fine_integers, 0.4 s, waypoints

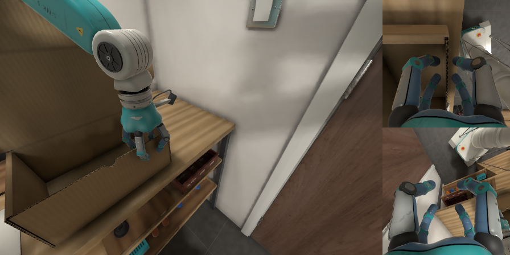R 348 -155 1125, 0 0 -100, 0 100 0, 52, tips 0 -33 123, 33 0 123, 0 33 123, -33 0 123. L 348 237 904, 0 0 -100, 43 -90 0, 33, tips 0 23 123, 23 0 123, 0 -23 123, -23 0 123. Base. Head 24 36. Camera 156 36 1156, 74 33 -59, 41 -91 0
34827,-15514,112453,-27,-31404,-9,5206,0,-3273,12309,3272,0,12281,0,3273,12281,-3272,0,12281,34773,23740,90435,30617,6897,-42,3308,0,2347,12319,2296,0,12271,0,-2301,12272,-2298,0,12271,0,0,0,4178,6276

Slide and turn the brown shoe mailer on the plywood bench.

34843,-15523,112452,-30,-31404,-9,5203,0,-3283,12314,3304,0,12288,0,3303,12288,-3303,0,12288,34785,23750,90473,30616,6902,-32,2425,0,1897,12319,1946,0,12271,0,-1951,12272,-1948,0,12271,12,0,0,4176,6276
